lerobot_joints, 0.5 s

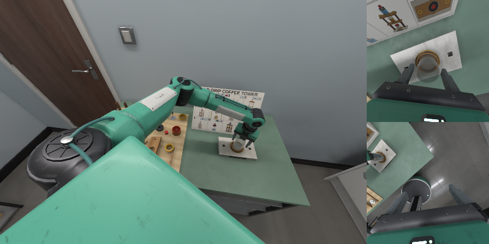R joints 108 64 -94 118 -77 98 -125, 487 -313 1148, 0 0 -100, 0 -100 0, 110. L joints 78 15 -102 74 82 -72 62, 640 32 830, 0 0 -100, 0 -100 0, 71. Torso joints 684. Base. Head 38 49. Camera 117 47 1472, 51 41 -76, 62 -78 0
{"right_j1.pos": 108.5, "right_j2.pos": 63.7, "right_j3.pos": -93.6, "right_j4.pos": 118.0, "right_j5.pos": -76.7, "right_j6.pos": 97.5, "right_j7.pos": -125.1, "right_grip.pos": 100, "left_j1.pos": 77.7, "left_j2.pos": 15.0, "left_j3.pos": -102.2, "left_j4.pos": 74.3, "left_j5.pos": 81.9, "left_j6.pos": -71.7, "left_j7.pos": 61.9, "left_grip.pos": 65, "t1.pos": 684.4, "forward.pos": 0.0, "left.pos": 0.0, "turn_left.pos": 0.0, "pan.pos": 38.3, "tilt.pos": 48.9}

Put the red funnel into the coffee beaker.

{"right_j1.pos": 108.5, "right_j2.pos": 63.7, "right_j3.pos": -93.6, "right_j4.pos": 118.0, "right_j5.pos": -76.7, "right_j6.pos": 97.5, "right_j7.pos": -125.1, "right_grip.pos": 100, "left_j1.pos": 79.5, "left_j2.pos": 16.0, "left_j3.pos": -100.9, "left_j4.pos": 76.8, "left_j5.pos": 82.7, "left_j6.pos": -74.0, "left_j7.pos": 62.8, "left_grip.pos": 65, "t1.pos": 684.4, "forward.pos": -0.1, "left.pos": 0.0, "turn_left.pos": 0.0, "pan.pos": 38.3, "tilt.pos": 48.9}
